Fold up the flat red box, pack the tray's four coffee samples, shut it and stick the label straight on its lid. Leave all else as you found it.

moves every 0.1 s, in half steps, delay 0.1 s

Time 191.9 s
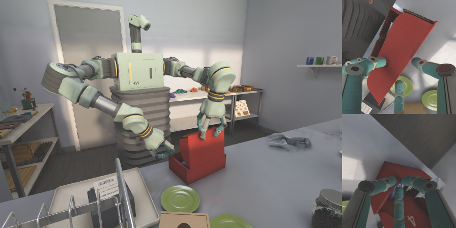C516 R496592418553578532567438540014t500485647i512507646m487508646e406507399 L537565409487597521599512504056t500536646i531482647m469482647e550515467

R509508484
R511512483498496501500
R507514489 L495504510497500497500
R504514494 L488512519494498496500
L481522535484498491500i498501500
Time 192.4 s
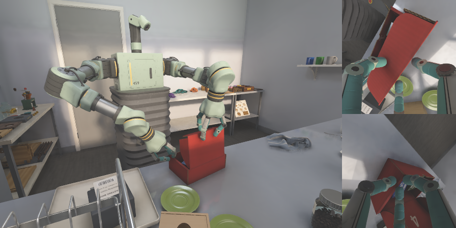C516 R498594415552578533566438542016t500485647i516509647m488509646e407511399 L536565410488597520599512503056t500536646i531483647m469482647e550515467

R502514499m499498501 L474530546476496485500
Ri494496498m497497501 L471536551467498480500
Rm497496502 L471536549464498477500
Ri492495497m496496502 L475536543461500476500e530562555
Ri492495497m495495502 L477534536461500476500i498500500e520564550
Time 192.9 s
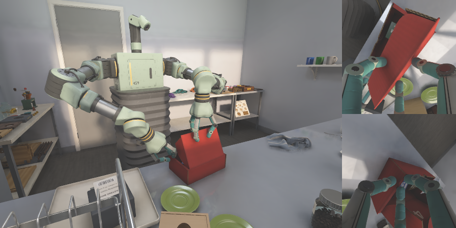C516 R498594415553578533566438542017t500485647i517510648m490510646e407512399 L531572418500600500600500504056t500536646i531483647m468482647e561524479

Ri491495496 L482530528465500479500
Ri490494496m494494502 L488524519471500483500m502499499
L493514511481500490500i497500500
R501512502i489494495m493494502 L498508505
Ri488494495m493494503 Lm502499500
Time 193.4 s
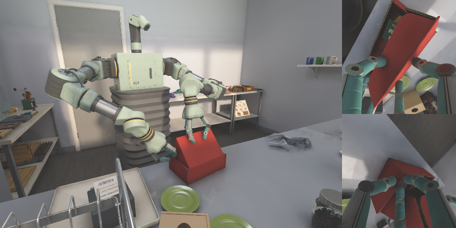C516 R498594415553578533566437542016t500485647i517509648m489509646e407512399 L528576423513597479599488505056t500536646i532482647m468482646e564534487

Ri488494494m493494503
Ri487494494m493494503
Ri487494494m492493503
Ri487494493
Ri487494493 Li496500500m503499500
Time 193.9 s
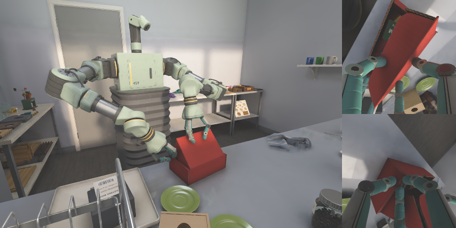C516 R499594415553578533566437542015t500485647i515508648m488509647e407512399 L528577423513597479599488505057t500536646i532482647m468482646e564535488

Ri487494493m492493502
hold
R496502501 Lm503498500
R496488499i486493492m492492502 L502500499499500498500
R478464485 L501506502494500496500
R454442466501498502500t500498500i499500498m493495501e456466497 L498514505488500491500m504498500
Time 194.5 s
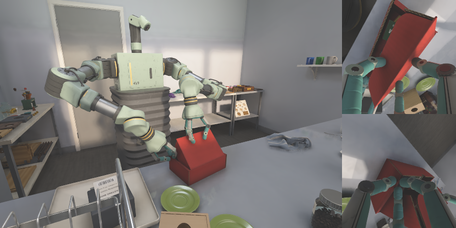C516 R498593415553578533566438542010t500485647i505503643m483505648e407511399 L528577423513597479599488505057t500536646i532481647m468482647e565535488

R427426452493496498500t500494500i513507504m496504499 L493526511480498486500m504499500
R411424447485490495500i515508505m501508498 L490534514472498480500i496502499
R412438457469484492500i511506504m503508498 L491540516469498479500
R422456466457478488500 L493538515471500479500i495502499
R438470480448476485500e424470514 L494534513477500483500i494503499
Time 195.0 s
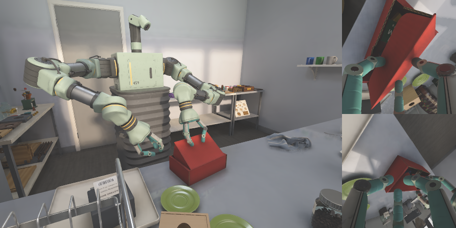C516 R482580405553580527562441553025t500479647i517510646m481509647e390503400 L526583425523590463597478509057t500536646i532481647m469482647e564542492

R446480485445474482500e430474517 L494532513483500487500
R452482490443474484500e437480519 L494524513500500500500i494503498e491524510
R452486492443472484500e437494520 L496516512524500515500i493503498e499498490
R452490492442472487500 L496508508542500527500
R452492490441474489500 L498504505550500533500
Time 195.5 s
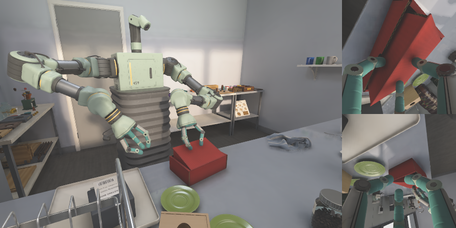C516 R471576401560580505542464583026t500479647i518510646m482510646e374497404 L525588427524589462597478509058t500536646i532481647m466483647e562549496

R452494490440474492500 L498508505552500532500i494504498m506498499
R452494492440476494500 L498510505552500532500m506498499
R452496492440476494500 L499514503549500531500i498501500
R452498492439476496500 L498516501545500531500i502499501m504498499
R452500490438476499500 L499522504537500525500i504498501
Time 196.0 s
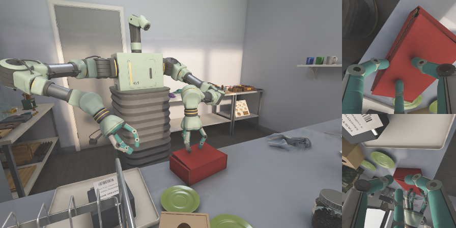C516 R460575398565574482524503597026t500479647i518511646m482510646e359503411 L524590428502600497600499505052t500536646i526484645m469483646e562541489

R454500489439478501500 L498528507528502518500i505498501
R454500489439480503500 L497530510517502511500m504497501
R454500489437480503500 Li499501500m502500501
R454502489438482505500 Lt500496500i493504498m505504500
R455504487436482506500 Lt500491499i487508496m510507498
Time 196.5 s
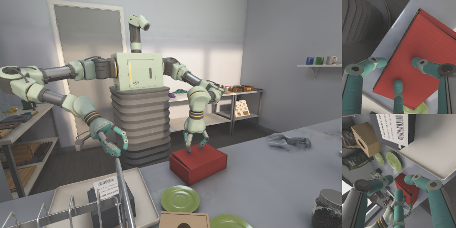C516 R450575395568562461508547588026t500479647i518511646m482510646e347509420 L524590428493599511600506505054t500536645i530483646m471482645e560537484

R455508487437484508500 L496518512t500489498i487508496m513509497
R453514487436486510500 L496500512t500490499i493504498m509507498
R453516487436488512500 L495472508501500504500t500494500i501499500m500501500e504490499
R452520490436490512500 L498448501496500499500t500506503i514492504m487493504
R454524489436490512500 L512430485485500493500
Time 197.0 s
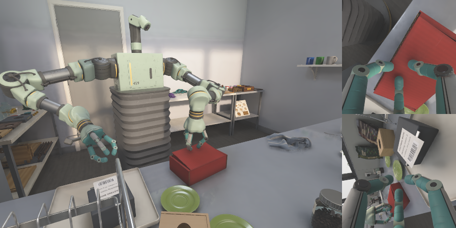C516 R440578391569545444494581558026t500479647i518511646m482510646e339514428 L524588428493599513600506505033t500528644i519489643m480489643e560536484

R455532488436492512500 L520428472476500487500t500506502
R471544483445492511500 L525440468473500484500
R487558477457494509500 L523452470476500485500
R509564473472496506500e546554473 L517470481483500489500
R520564474e552550468 L509484490
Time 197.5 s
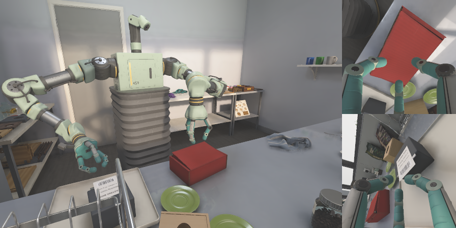C516 R432587387570526433484597520026t500479647i518511646m482510646e340521430 L528575422502600496600498504055t500536647i531482646m469482647e563529483

R519544482e541536477
R512522492
R503504501
hold
hold
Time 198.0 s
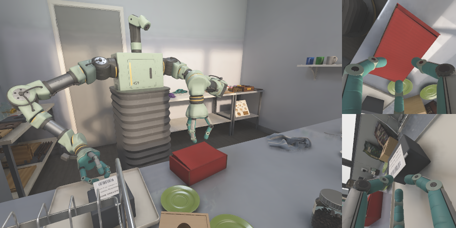C516 R435594383570524433483597517026t500479647i518511646m482510646e346528426 L529574421504600494600496505056t500536647i531482646m469482647e563528483

hold
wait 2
R503496501 L503498501
hold
L503498503
hold
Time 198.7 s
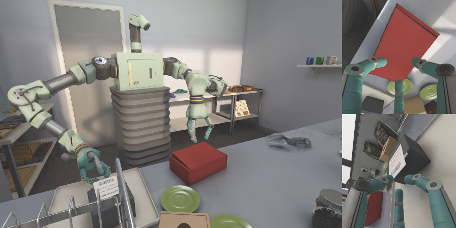C516 R435594383570524433483597517026t500479647i518511646m482510646e346528426 L529574421504600494600496505056t500536647i531482646m469482647e563529483

R501498502
L501498502
L501500502
L499508504497500499500
L498520507492500496500
L497534510489500493500
L495544510486500490500
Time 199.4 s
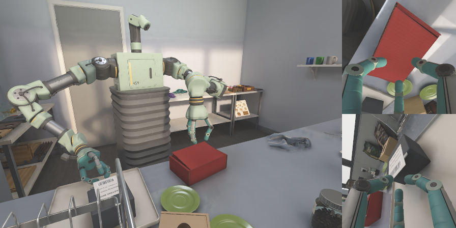C516 R435594383570524433483597517026t500479647i518511646m482510646e346528426 L529577421505600492600495505056t500536647i531482646m469482647e563530484

L493548511486500490500e487558522
L493546511486500490500
L496532508
hold
L501502502497500499500
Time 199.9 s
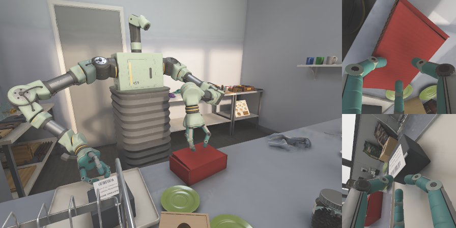C516 R435594383570524433483597517026t500479647i518511646m482510646e346528426 L528586422511598483599490505056t500536647i531482646m469482647e562540488

hold
hold
L499496504
hold
hold
hold
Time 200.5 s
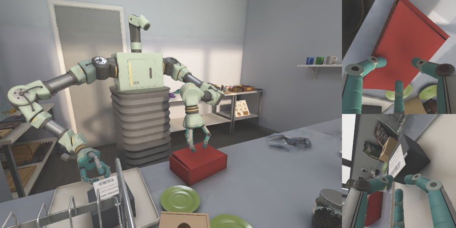C516 R435594383570524433483597517026t500479647i518511646m482510646e346528426 L528586422512598482599489505056t500536647i531482646m469482647e562541489

hold
L501500502
L501506502
L501510502
L501512504
L501510504
L501514504i501499501
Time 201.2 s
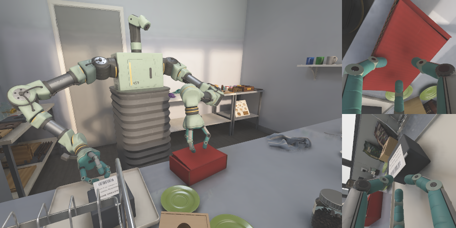C516 R435594383570524433483597517026t500479647i518511646m482510646e346528426 L528587422511598482599489505055t500536647i531483646m469482647e561542489

L503518501
L503520501i502498502
L504522501i503497503
L503498501500500500500i506495504
Li508494505
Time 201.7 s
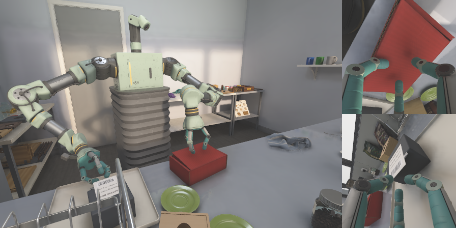C516 R435594383570524433483597517026t500479647i518511646m482510646e347528426 L528589422511598483599490505051t500536647i526486644m469482647e561543489

Li510493505
Li510494503
Li510493503
Li511493503
L498500507i512493503
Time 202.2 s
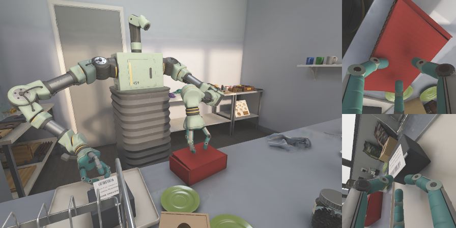C516 R435594383570524433483597517026t500479647i518511646m482510646e346528426 L528588422511598483599490505053t500536647i527484646m469482647e561542489

L500492506499500498500i512493502
L499484509497500499500i512492502
L493478517494500496500i512493502
L486476526489500493500i508496501
L480480539481500488500i503499500
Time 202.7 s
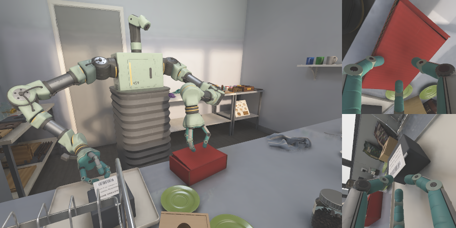C516 R435594383570524433483597517026t500479647i518511646m482510646e346528426 L528586423512598482599489505060t500536647i537478648m469482647e562541489

L476486545478500487500i495504499
L480502539481500490500i492505498
L487514524489500493500i492504498
L495530510
L499536503
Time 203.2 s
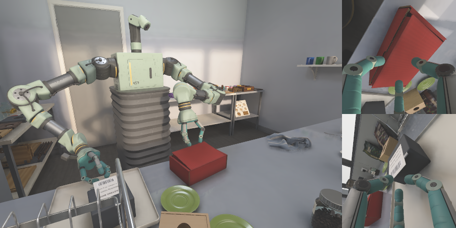C516 R435594383570524433483597517026t500479647i518511646m482510646e346528426 L524584430519593470598482507057t500536647i533481647m469482647e565542493

L502536499i499501500e485534512
L502528499
L501516502
hold
hold
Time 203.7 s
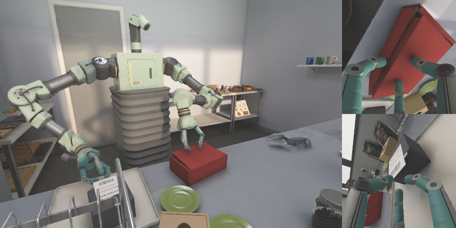C516 R435594383570524433483597517026t500479647i518511646m482510646e346528426 L524591429519593469598482507056t500536647i531482647m469483646e562548496

hold
hold
Re496508508 Lt500500499m500498500
Re489514517 Lm500498501
Re484520525
Re482522528 Lm501498501
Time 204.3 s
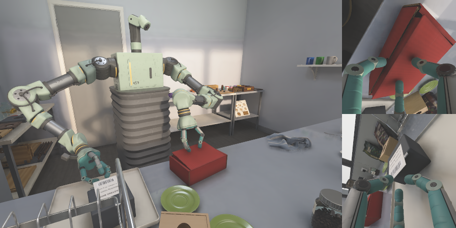C516 R435594383570524433483597517026t500479647i518511646m482510646e346529427 L524591429519593469598482507056t500536646i531482647m469483646e562548496

Re484522527
Re484522527
Re487524528
Re487524528
Re489524527
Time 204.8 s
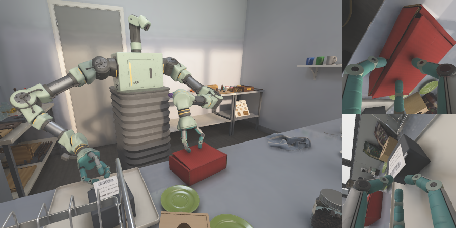C516 R435594383570524433483597517026t500479647i518511646m482510646e342534433 L524592429519593469598482507056t500536646i531482647m469482647e562548496

Re489526529
Re490528531
Re491528533
Re493530532
Re493530534
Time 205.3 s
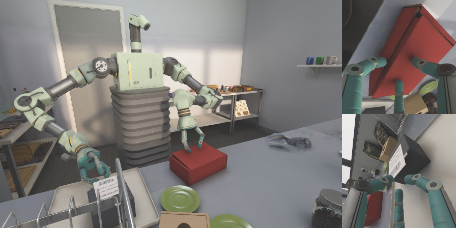C516 R435594383570524433483597517026t500479647i518511646m482510646e339539440 L524592429519593469598482507056t500536646i531482647m469482647e562548496

Re494532536
Re496534537
Re497536539
R499496504e497534539
R491478512e489508527
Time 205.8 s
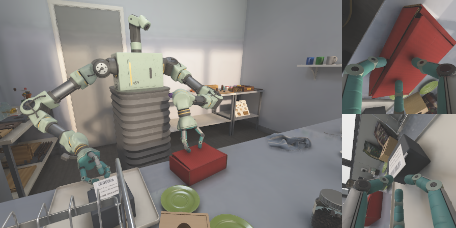C516 R435594383570524433483597517026t500479647i518511646m482510646e338545448 L524592429519593469598482507056t500536646i531482647m469482647e562548496

R483456519
R482434526509500497500 Lm500499500
R491426529521502494500
R511432524538502488500
R528444520550504486500
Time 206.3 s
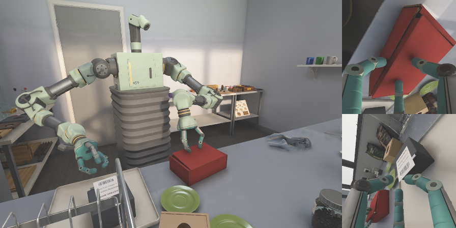C516 R433584387570528434485596524026t500479647i518511646m482510646e333539449 L524592429519593469598482507056t500536646i531482647m469482647e562548496

R541458513560504483500
R546466511562504484500
R550472508564504483500
R550476508565506485500
R550482508565508485500 Lm500500499
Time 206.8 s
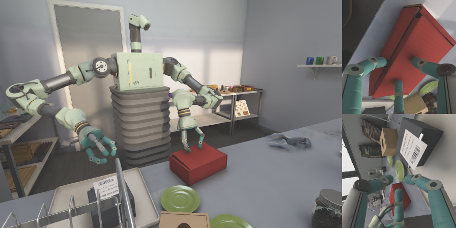C516 R442577389573544448498578563026t500479647i518511646m482510646e334528439 L524592429519593469598482507056t500536646i531482647m469481647e562548496

R550486508564510488500
R550490510564510490500
R550492510565510492500 Lm500500501
R550494510566512493500
R550496508566514493500
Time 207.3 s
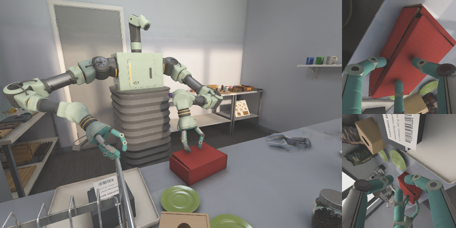C516 R452575391574558467509539591026t500479647i518511646m482510646e341525429 L524592429519593469598482507056t500536646i531482647m469482646e562548496

R550496508564514496500
R550496508565514498500
R550496510564514500500 Lm499500500
R552496509565516502500
R552496509565516502500
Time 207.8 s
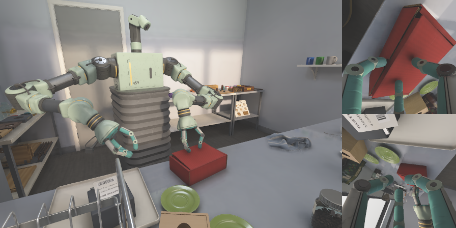C516 R463575392574567490520492598026t500479647i518511646m482510646e352525420 L524592429519593469598482507056t500536646i531482647m469482647e562548496

R551496507563518505500
R550498508564516507500
R550502510563516509500
R551504507564516511500
R552508509562518512500 Lm500501500
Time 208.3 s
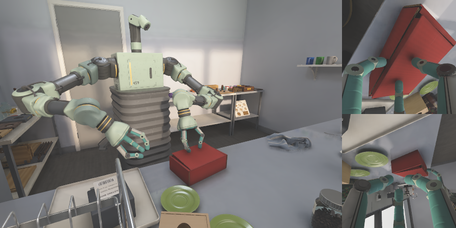C516 R474576394571569514533450580026t500479647i518511646m482510646e365527412 L524592429519593469598482507056t500536646i531482647m469482647e562548496

R552510509562518514500
R555514510560516514500t500496500i503502500m497502500
R566520517559516515500t500490500i508505500m492505500
R575532526555514516500 Lm501500500
R584542538540510511500
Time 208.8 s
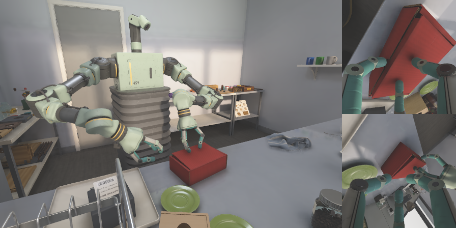C516 R486579396568564536547424545037t500473647i522513646m477513646e381530407 L524592429519593469598482507056t500536646i531482647m468483647e562548496

R582550545522506507500
R570562547 Lm501499500
R555570540500502500500i501500500e556542514
R533562526
R515544512
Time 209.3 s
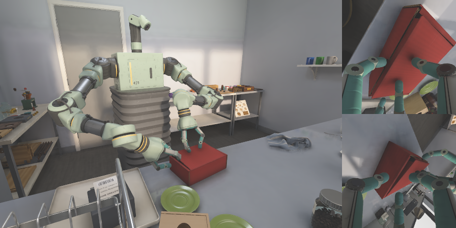C516 R502592405567561542552421532045t500469647i526515647m474515646e398539407 L524592429519593469598482507056t500536646i531482647m469482647e562548496

R501526504
R498516501
R499512504 L503498497
L505498492
L507498489
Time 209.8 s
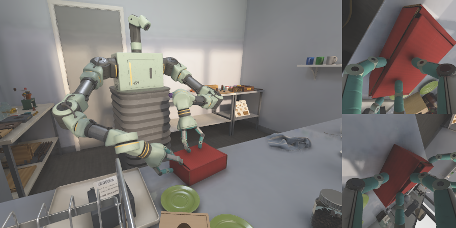C516 R503597405568561542551420532047t500469647i526518646m474518646e401542409 L524592429519593469598482507056t500536646i531482647m469482647e562548496

R502508506i500496500m499497500 L507496491503500501500
Rm499496500
Ri500495501m499495501 L506492498505500502500
L504490499506500504500
Ri500494501m499494500 L505486496508500505500
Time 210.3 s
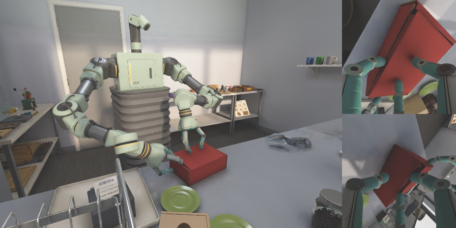C516 R502597405568560542551420532047t500469647i526518646m474518647e401543409 L525591428518594471598483507057t500536646i533481647m469482647e562547495

R502508506 L507482495514500510500i497502499
Ri500493500m498494500 L508476493519500512500
Rm498493500 L509470490525500516500i496503499
Ri500493500 L510466488528500518500i495503499
Ri500493500 L510464486531500521500i498501500
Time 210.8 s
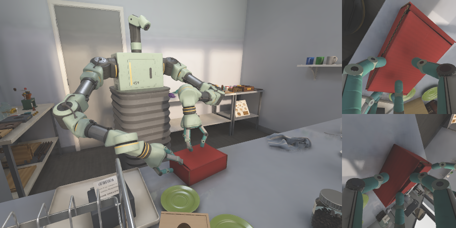C516 R503597405568560542551420532046t500469647i526517647m474517647e401543409 L526587426511598484599490505056t500536646i531482646m469482647e563542491

Ri500492500m498493500 L511464483531500521500i500499500
L510462486531500521500i501499500
Rm498492500 L509460488528500520500
Rm497492499 L504452499520500514500i501500500
Ri500492499 L498446507
